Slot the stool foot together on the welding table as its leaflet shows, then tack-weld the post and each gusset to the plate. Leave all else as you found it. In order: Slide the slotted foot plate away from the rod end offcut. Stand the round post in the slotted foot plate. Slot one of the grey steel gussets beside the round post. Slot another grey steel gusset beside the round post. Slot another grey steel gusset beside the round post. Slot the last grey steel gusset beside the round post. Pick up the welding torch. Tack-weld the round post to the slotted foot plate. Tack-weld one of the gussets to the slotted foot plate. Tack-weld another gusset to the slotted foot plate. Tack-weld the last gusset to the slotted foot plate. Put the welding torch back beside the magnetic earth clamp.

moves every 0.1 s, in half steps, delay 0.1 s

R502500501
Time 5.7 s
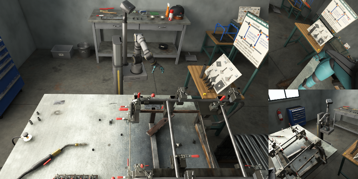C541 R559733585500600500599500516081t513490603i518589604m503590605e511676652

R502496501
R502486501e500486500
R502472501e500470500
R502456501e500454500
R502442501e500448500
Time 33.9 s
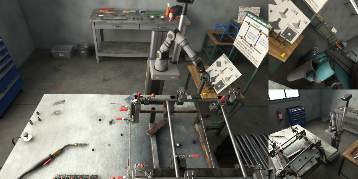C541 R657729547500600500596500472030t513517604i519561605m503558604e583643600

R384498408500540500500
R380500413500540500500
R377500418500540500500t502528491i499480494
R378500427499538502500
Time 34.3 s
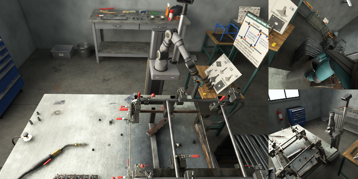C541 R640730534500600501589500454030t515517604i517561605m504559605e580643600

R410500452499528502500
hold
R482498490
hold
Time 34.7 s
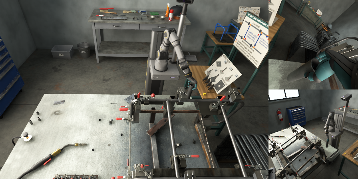C541 R627730526500600500581500441030t515517604i516561605m504559605e577642601

Rt500528491i501480494
hold
hold
hold
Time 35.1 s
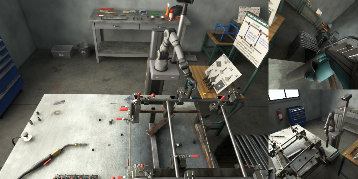C541 R627730526500600500581500441030t513517604i518561605m504559605e577642600

R499498502
hold
hold
hold
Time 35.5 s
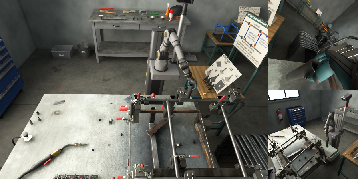C541 R627730526500600500581500441030t513517604i518561605m504559605e577642601

hold
R453498483500514500500
R409500468500526500500
R373502457500536500500
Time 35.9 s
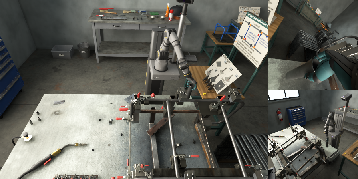C541 R624730525500600500579500438030t513517604i518561605m504559605e577642601

R360502457500540500500
R359502463500542500500
R356504473500542500500
R353504482500542500500t504528491m500491497
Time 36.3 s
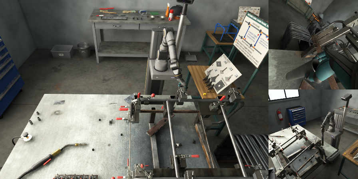C541 R602731519500600500563500422030t512517604i518561605m504559605e574642602

R352504490500542500500
R352504499500542500500
R352506505500542500500
R354506514500544500500
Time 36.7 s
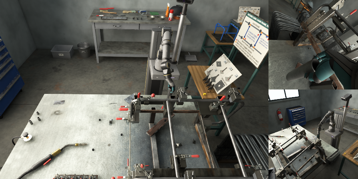C541 R578732517501600500542500409030t513517604i518561605m504559605e570641604

R355508523500544500500
R357508531501544502500
R358508540501544502500
R362508548502544501500
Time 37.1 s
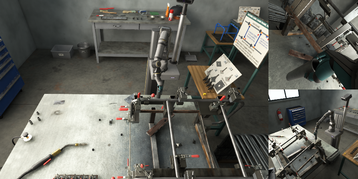C541 R551734522500600500516500401030t514517604i518561605m504559605e567641606

R364508555500544500500
R368510562500544500500
R371510572500544500500
R378512578500544500500
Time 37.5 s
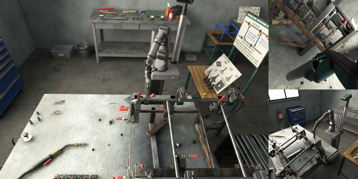C541 R532735530501600500494500400030t514517604i518561605m504559605e565641607

R385516582502544501500
R396528579502540501500
R411542571501534502500
R433558555499526502500
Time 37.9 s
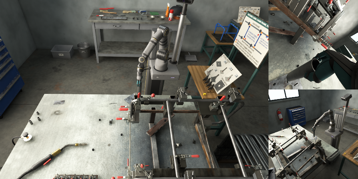C541 R511739545501600500468500405030t514517604i518561605m504559605e561641608

R455568537500518500500
R475564520
R489552509
R495534503
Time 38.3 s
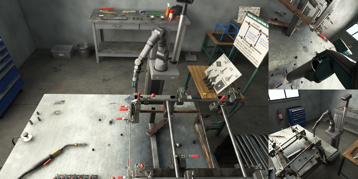C541 R506749549501600500461500408030t514517604i518561605m504559605e556643605

R499520502
R500508500
hold
R501500498
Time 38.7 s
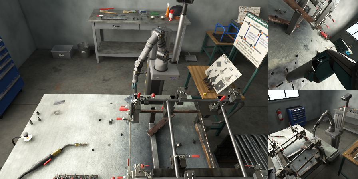C541 R505753550501600500461500408030t514517604i518561605m504559605e553645602

hold
hold
R500498500
hold
